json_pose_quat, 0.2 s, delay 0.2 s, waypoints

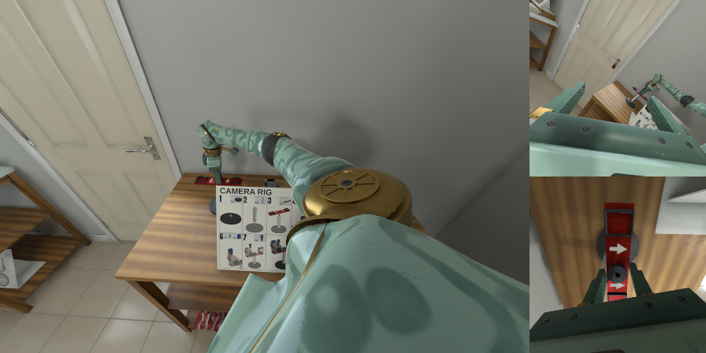R 519 -516 172, 0 0 -100, -62 78 0, 40. L 370 249 344, 68 -73 -7, -64 -64 43, 110. Base. Head -63 38. Camera 71 -77 647, 36 -70 -62, -89 -46 0
{"right": {"position": [0.519, -0.516, 0.172], "rotation": [0.001, -0.331, 0.944, 0.001], "gripper": 0.040}, "left": {"position": [0.370, 0.249, 0.344], "rotation": [0.402, 0.718, -0.139, 0.550], "gripper": 0.110}, "base": [0.000, 0.000, 0.000], "head": [-1.097, 0.668]}

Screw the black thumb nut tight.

{"right": {"position": [0.519, -0.516, 0.173], "rotation": [0.000, -0.701, 0.713, 0.001]}, "left": {"position": [0.369, 0.249, 0.344]}, "base": [0.000, 0.000, -0.001], "head": [-1.095, 0.668]}
